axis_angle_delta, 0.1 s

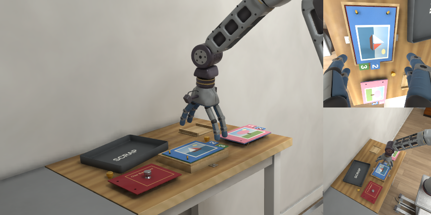R 790 39 98, 15 -4 -99, 99 0 15, 126, tips 19 -77 145, 18 76 145, -18 77 145, -18 -77 145. Base. Camera -68 998 492, 72 -65 -24, -68 -73 -6

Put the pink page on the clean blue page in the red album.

position: -0.1 -5.2 0.6; rotation: 0.15 -0.99 -0.09 5.9; thumb: 0.0 0.1 0.1; index: 0.0 0.0 0.0; middle: 0.0 -0.1 0.0; ring: 0.0 0.0 0.0
base: 0.0 0.0 0.0
